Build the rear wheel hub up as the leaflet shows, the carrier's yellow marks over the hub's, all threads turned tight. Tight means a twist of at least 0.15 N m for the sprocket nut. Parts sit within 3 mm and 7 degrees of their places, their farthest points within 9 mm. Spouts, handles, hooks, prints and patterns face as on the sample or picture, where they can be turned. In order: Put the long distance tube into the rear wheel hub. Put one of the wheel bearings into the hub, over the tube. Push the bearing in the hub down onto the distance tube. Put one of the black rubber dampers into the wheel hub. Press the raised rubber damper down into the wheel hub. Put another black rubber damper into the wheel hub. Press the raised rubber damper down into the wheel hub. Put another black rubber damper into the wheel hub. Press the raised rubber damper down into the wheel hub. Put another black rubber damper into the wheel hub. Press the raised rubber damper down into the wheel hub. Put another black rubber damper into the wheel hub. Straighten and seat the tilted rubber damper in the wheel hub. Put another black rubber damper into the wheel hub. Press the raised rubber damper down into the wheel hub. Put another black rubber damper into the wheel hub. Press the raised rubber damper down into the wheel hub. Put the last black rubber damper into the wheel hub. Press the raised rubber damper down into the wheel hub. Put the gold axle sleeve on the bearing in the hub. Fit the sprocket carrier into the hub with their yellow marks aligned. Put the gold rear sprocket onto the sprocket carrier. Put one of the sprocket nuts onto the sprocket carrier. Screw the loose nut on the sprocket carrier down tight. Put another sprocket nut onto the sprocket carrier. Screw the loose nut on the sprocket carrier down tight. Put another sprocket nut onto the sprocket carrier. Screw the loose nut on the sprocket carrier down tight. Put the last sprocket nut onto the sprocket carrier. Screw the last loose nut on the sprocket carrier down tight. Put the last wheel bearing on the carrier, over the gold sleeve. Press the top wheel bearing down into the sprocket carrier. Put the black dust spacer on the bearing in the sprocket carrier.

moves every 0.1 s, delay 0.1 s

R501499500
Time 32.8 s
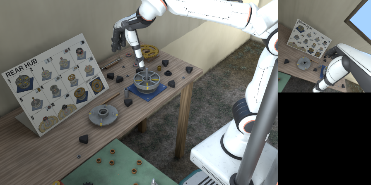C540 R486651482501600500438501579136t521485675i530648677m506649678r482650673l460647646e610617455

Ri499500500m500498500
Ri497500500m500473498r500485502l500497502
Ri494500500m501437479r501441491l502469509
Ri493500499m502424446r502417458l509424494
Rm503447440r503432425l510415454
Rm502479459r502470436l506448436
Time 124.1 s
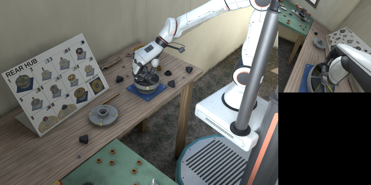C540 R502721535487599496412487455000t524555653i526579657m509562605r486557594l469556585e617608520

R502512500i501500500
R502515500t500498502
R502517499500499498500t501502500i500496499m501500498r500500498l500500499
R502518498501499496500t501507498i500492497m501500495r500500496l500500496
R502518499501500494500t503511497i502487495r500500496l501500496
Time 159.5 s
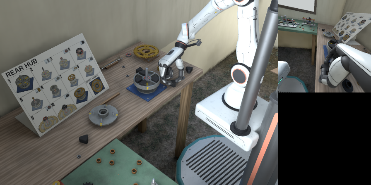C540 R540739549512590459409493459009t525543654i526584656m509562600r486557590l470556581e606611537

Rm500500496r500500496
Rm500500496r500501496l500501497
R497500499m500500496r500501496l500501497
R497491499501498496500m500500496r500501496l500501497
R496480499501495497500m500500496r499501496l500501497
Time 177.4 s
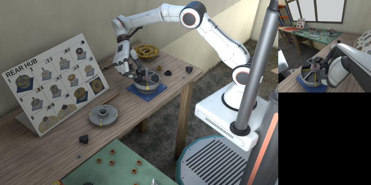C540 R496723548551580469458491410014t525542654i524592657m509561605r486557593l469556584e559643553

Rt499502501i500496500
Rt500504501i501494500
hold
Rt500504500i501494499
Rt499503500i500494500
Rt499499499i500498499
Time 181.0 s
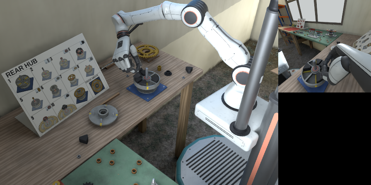C540 R495718549548583471459492409000t524555654i526575657m509562600r486557589l470556580e561640552

R499493500507499511500t500481501i498520500r500500503l500500502
R499493501507499512500i498515500m500500503r500500503l500500503
R499494501506498511500m500500503r500500503
R499494500506498511500t500498499m500500503
R499495500507499512500l501500501
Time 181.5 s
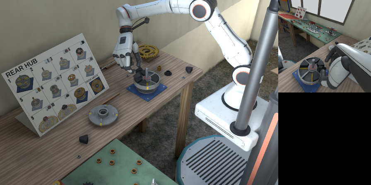C540 R493716550531594482463495407022t524536655i524597657m509562605r486557594l469556584e569630546

R499495500506499510500
hold
hold
R501499500500500501500
R502498500
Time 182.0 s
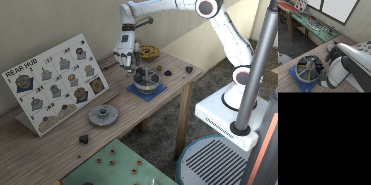C540 R492715550522597488464496407023t524536654i524597657m509562606r486557594l470556585e573626544

hold
Rt500500501i500501501
Rt500494509i498509511
Rt500478520i497527520
Rt500464521i498537518
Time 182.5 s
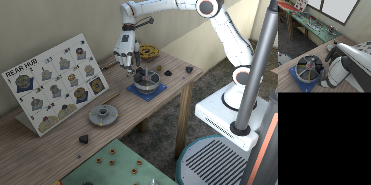C540 R492715550522597488464496407030t524532661i522604665m509562606r486557594l470556585e573626544

Rt498458510i500536507
Ri501519500
Ri501510498
Rt499496499
hold
hold
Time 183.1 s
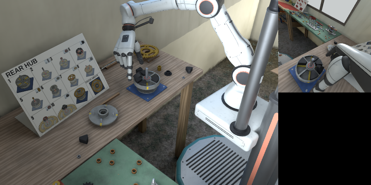C540 R492715550522597488464496407099t522485675i522648676m509562606r486557594l470556585e573626544

R501498500497502496500t500504501i500496501
R501496501494504492500t500509502i500490502
R501496502493504491500t500514501i500490501
R501496501492504492500i500488500
R501496501492505492500t500507500i500488500
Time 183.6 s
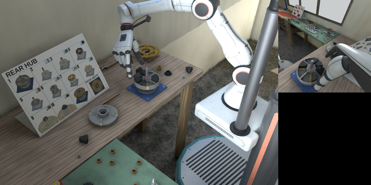C540 R492713550531593478459493409083t521495677i522637678m509562606r486557594l470556585e570630547

R501496501492505491500i500488500
R502496501492504492500t500502498i500487500
R502497501492504492500t500509499i500488500
R502497501492505492500t500511500i500488500
R501497500492504493500t500512500i500488500
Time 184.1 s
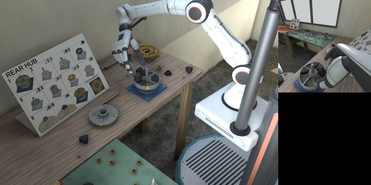C540 R493711550543581460449486415059t522508677i522614678m509562606r486557594l470556585e564638553

R501497500495503496500t500512500i500488500
Rt500511500i500488500
R502499500500500500500t500511500i500488500
Rt500510500i500488500
Rt500511500i500495500
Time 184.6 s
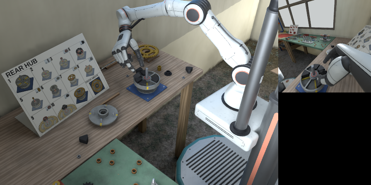C540 R493710550545577456446484417032t522526677i522595678m509562606r486557594l470556585e563639555

Rt500511500i500495500
Rt500511500
Rt499502500i499498500
Rt500503499i500494499m500500498r500500498l500500499
Rt500501500i500499500m500501500r499500500l500499500
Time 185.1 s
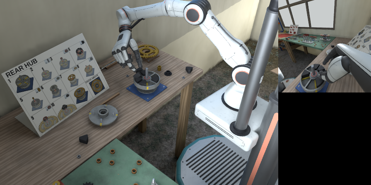C540 R493710550545577456446484417018t521537677i522590678m509562605r486557594l470556584e563639555

Rt500505500m500500501
Ri499502500m500500501r500500501l500500501
Rt500501500i500499500
Rt500502500i499500500
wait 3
R502504500499500500500
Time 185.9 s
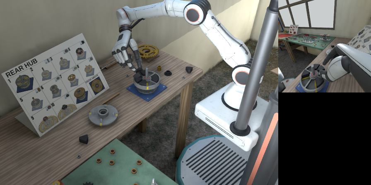C540 R493710550545577456446484417012t522543677i522590678m509562605r486557594l469555585e563639555

R502510500498500501500
R502512500497500501500
R502510500497500501500
R502509500
R502507500i501501500m499500500
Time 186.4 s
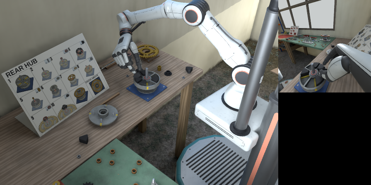C540 R493715550544576453446480418012t522543677i522590678m509562605r486557594l469555585e562642556

R501505499
R501505500
hold
hold
hold
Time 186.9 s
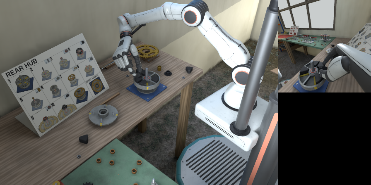C540 R493718550544576453446480418011t522544676i523590678m508562606r486557594l469555585e561643557

Ri500495500
hold
Ri501495500
Ri501495500
Ri501495500
Ri500495500
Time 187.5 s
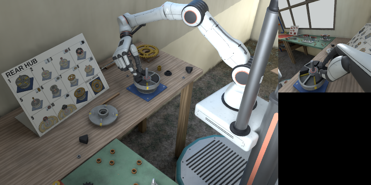C540 R493718550544576453446480418007t522544676i524583679m508562606r486557594l469555585e561643557

Rt499503499i500497498r500500499l501500499
Rt500509498i501492497m500500496r500501496l501501497
Rt500515496i501487495m501500495r500500496l501501496
Rr500500496l501501496
Rt500514496i501486495m501500496r500500496l501501496
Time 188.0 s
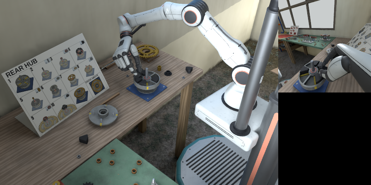C540 R494718550544576453446480418005t522546676i523581678m509562601r486557590l470557581e561643557

Rt501514496m500500496r500500496
Rm500500496r500501496l500501497
Rm500500496r500501496l500500497
Rm500500496r499501496l500501497
R501498500m500500496r499501496l500501497
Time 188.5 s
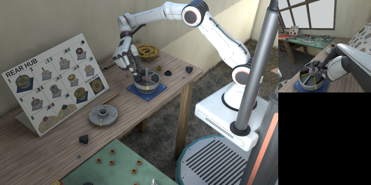C540 R494718549544576453446480418005t522546676i523581678m509563595r486558583l470558576e561643557

R501496500m500500496l500501497
R501494500m500500496r500502498l500501498
R501492499
R502490500m500501498r500502499
R502488501
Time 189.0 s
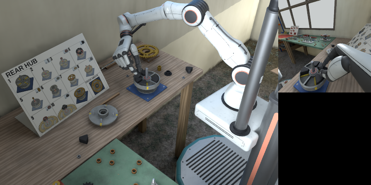C540 R494716549544576453446480418002t520547676i523578677m509563590r486560580l469560573e562642556

R501488501t503513496r499502499
R500490501t502508498i501494498
R502493500503499503500t500503500r499500500
R504497499507499507500t500504499i500496499m500500501
R505498497507499508500t499496502i499505503m499498516r501496514l501496512
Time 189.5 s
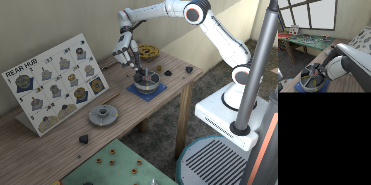C540 R494712550541581457448482417000t522554674i524572675m509564589r485561580l469560573e565637554

R503499498504499505500t499498502i499504503
Rt500499502i500502502
Rt500503501i500497501
R502498500t500504500
R501498500t500497500i499507500
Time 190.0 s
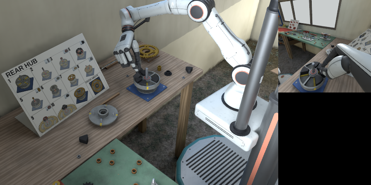C540 R494713550538584460449482416000t521554676i523574679m508562605r486557594l470556584e567635553

Rt500490500i498515500
R500498500t500485500i498517499
R500496500t500483500i499518500
R500496501t500483500i499518500
R500497501t500485500i499517500
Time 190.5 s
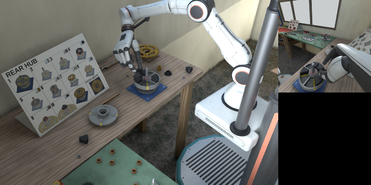C540 R493712550537584460449482416025t521534676i522598678m509562605r486557594l470556584e566635553

R500497500
R500497500i500504500
R500497500
R500498500
hold
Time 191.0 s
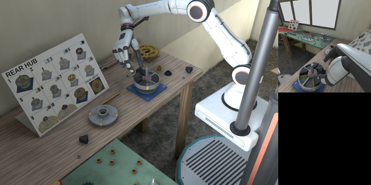C540 R493711550537584460449482416039t521525676i521608678m508562605r486557594l470556584e566636553

hold
R502498501504506503500t500501500i500499500
R502497501507512506500
R502496501508514507500
R502498501509514506500
R502497500510515506500
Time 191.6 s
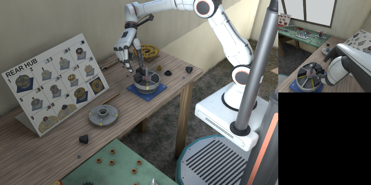C540 R492711551526589463437486423038t521526676i522608678m508562605r486557594l470556584e576625548

R502496500510514506500t500503500i500497500
R502497500510514506500t501505500i500495500
R501498500510514505500t500505500i500495500
R501498500510514504500t500504500i500495500
R501498500511514503500
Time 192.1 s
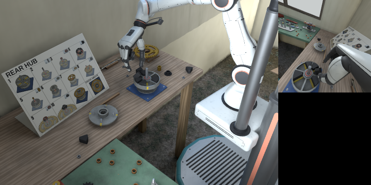C540 R491710551510596475420493440031t521530676i522603678m508562605r486557594l470556584e591615537

R502498499511514503500t500507499i500492499m500500497r500500497l501500498
R502498499511514503500t501500500i499499500m500500501r499500500l501500500
R502499499511514502500t500505499i500494499m500500499r500500499l500500499
R502500499511514501500t500498500i500502500m500501502r500500502l500500501
R502501499511513500500i500501500
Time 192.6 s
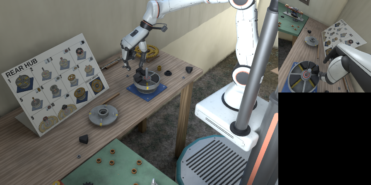C540 R491711552503600491408499460024t522534676i522599678m509561604r486557593l470556584e602610528

R502501499511513500500t500497501
R502500498511513500500m500500501
R502500497511514499500
R502500498511513498500
R501501498510512498500
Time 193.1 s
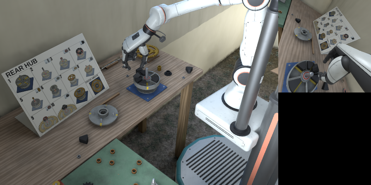C540 R492712552505599511401507489027t521532677i522600678m509562605r486557594l470556584e613608521

R501501497510513497500
R501501497510513496500
R500501498510513496500
R501502499510514495500
R501502500510514494500
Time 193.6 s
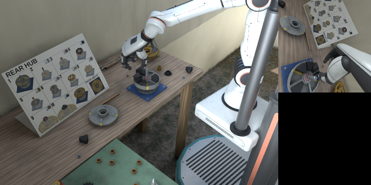C540 R493713552516595526402513516027t521532677i522600678m509562605r486557594l470556584e610609520

R500501500509513494500
R500502500509513493500
R500502500509514492500
R500502500509514492500
R500503500508513492500
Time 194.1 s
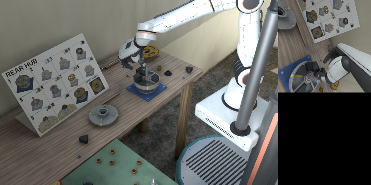C540 R493713552535587534412519543027t521532677i522600678m509562605r486557594l470556584e597611519

R502505500505508495500
R503508500
R503509500
R502509499500500499500
R502507499
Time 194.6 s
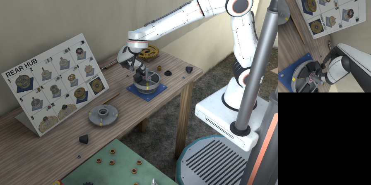C540 R494717552543583535417521552027t521533677i522600678m509562605r486557594l470556584e591613518

R502506500
R502506501
R502506501
R501506501
R502506500
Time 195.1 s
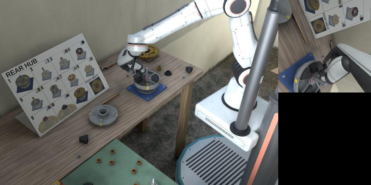C540 R494720552544583535418522553027t521533677i522600678m509562605r486557594l470556584e589614518

R502504500
hold
hold
R502499502
R502498503
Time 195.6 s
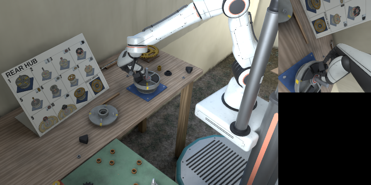C540 R494722552545582535418522553027t521533677i522600678m509562605r486557594l470556584e589614518

R503498503
R503497503500499501500
R502495501500496500500
R501493500500493500500
R501492498499491500500t496499499
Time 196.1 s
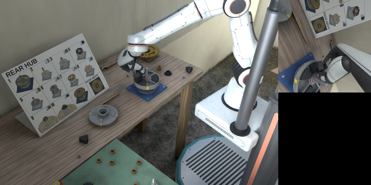C540 R494720552544582537416522550026t524534677i522600678m509562605r486557594l470556584e591613518

R501492498499491500500
R502494499499494500500t495497500
Rt495495501
hold
Rt496494501
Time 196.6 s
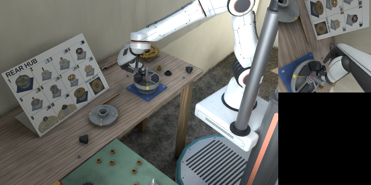C540 R494718552541582540412523542024t522536676i522600678m509562605r486557594l470556584e593612518

R502499501500499500500i499499500
R500498500501498500500t496494500
R499497498501497500500
R498497497502497499500i500499500
R497497497502497499500t501500500i500497500
R499497496503498500500t502504500m500500499r500500499
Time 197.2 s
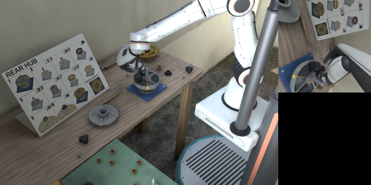C540 R492717551541581543411523540028t518531676i521600678m509562605r486557594l470556584e592613518

R501497494505499501500t503510499i501493499m500500496r500501497l500500497
R503498493505499502500t502514498i501489498m500500495r500500496l501500496
R503499494505499501500t501500500i500499500m500500502r500500501l500500501
R504503496i499504501m500500503
R504506498
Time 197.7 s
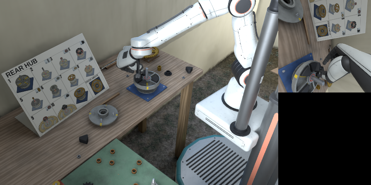C540 R493717549538577551410519539016t521541676i522593677m509561603r486557592l470555583e593612516

R503506500m500501501
R502506500
R501505500m500500501
R502504500t500502501i499497500
Rt500503500i500496499
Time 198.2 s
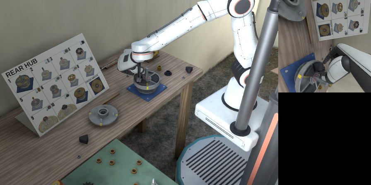C540 R494720548538577551410519539022t521536676i522597678m509562605r486557594l469556584e592613516

R503500500t501508498i501492498m500500497r500500497l501500497
Rt501502500i500499500m499500500r499500500l501500500
Ri499502500m500500501r500500501
Rt500504499i500497499m499500500r500500501l500500501
Rt501510498i501491498m500500496r500500496l500500496
Rt501512497i501489498l501501496
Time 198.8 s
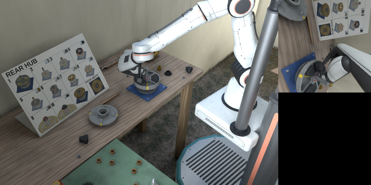C540 R494720548538577551410519539017t521539676i522593677m509562604r486557593l470555584e592613516

Rm500500495r500500496l501501496
Rt501512498i501490498m500500495r500500496l501501496
Rr500501496
Rt501512497m500500496r500501496l500501497
Rm500500496r500501496l500501497
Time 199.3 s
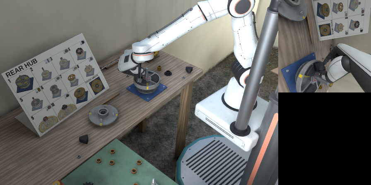C540 R494720548538577551410519539016t521540677i522592678m509562597r486557586l470557578e592613516

hold
R501499500m500500496r499501496l500501497
R501498500503499501500
R502499499507497503500m500501497r499502498l500501498
R503499499510496504500
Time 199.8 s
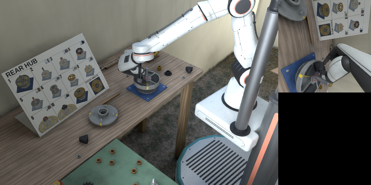C540 R494720548537576553409517539016t522540676i522592678m509562591r486559580l469559573e593612515

R503499499511497505500m500502498r500502499
R502500499512497505500
R502501499512496505500
R502501499509497504500t501512498i502489497
hold
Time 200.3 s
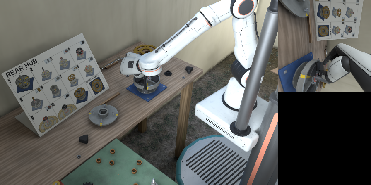C540 R494720548526566570406500534015t521541676i522591678m509564589r486561580l469559572e593613512

Rt501509498i501491498
Ri501492498
Rt501504499i500496499
Rm500499502r500500501l501500501
Rm500499503l501500502
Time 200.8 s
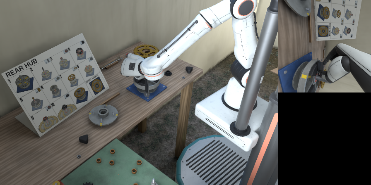C540 R494720548525565572406499534015t521541676i521592678m509563590r486560581l469559573e593613512

R501500501r500500502l501499502
R501500502
Rt502506499i501494499
Rt501507499m500501499r500500499l500501499
Rt501508498i501492498r499501498
R501500501500499500500t501510497i501490497m500501499
R501500502500499498500t502512497i502489497m500500499l500500499
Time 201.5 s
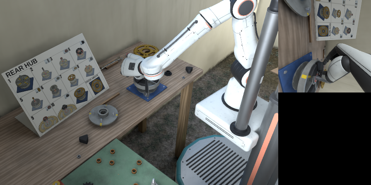C540 R494720548525565572406499534015t521541676i522591677m509564590r485561581l469559573e593613512

R501500503501499496500r500500499
R500499503501499495500t501511498
R501499503500499495500i501490497
hold
hold
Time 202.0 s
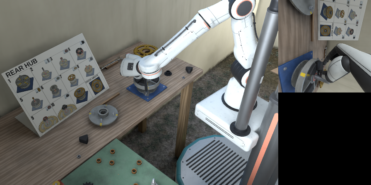C540 R495719549529563572406506533014t522542676i522589677m509564589r485561580l468559572e591613512

Rt500511497i501492498
hold
hold
R501501503502504503500
R501502503503508506500
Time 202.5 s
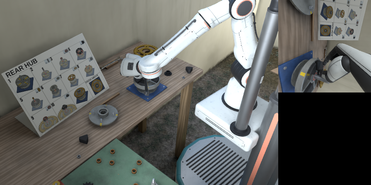C540 R495719549530563572406504535011t522543676i522587676m509564589r485561580l468559572e591613512

R500503503503509507500
R501502503504508507500
R501502503503505504500
hold
hold
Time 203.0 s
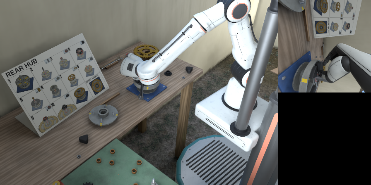C540 R495720549532562571411494545011t521542676i522585676m509564589r485561580l468559572e587615511

R500501502i501496499
R500500501t501507499i500499500m500500503r500499502l501499502
R499498501t501500500i500505501m500500506r501495505l501499505
R498496500t500496501i499509502m500497511r500497512l502496508
R498494500t501496501m499499512l501497509
R498491500t500497500
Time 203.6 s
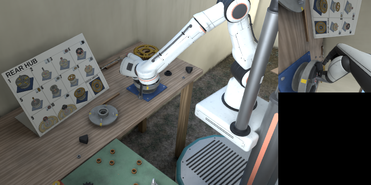C540 R494719549532562572411494545017t521539677i522593678m509561598r486557589l470556579e587615510

R499489500m500501505r500500503
R499489500499499501500t500498500i500501500l501500502
R500491501496496502500t500496500i499504500m500500502
R502492502492492504500
R503492502490489505500
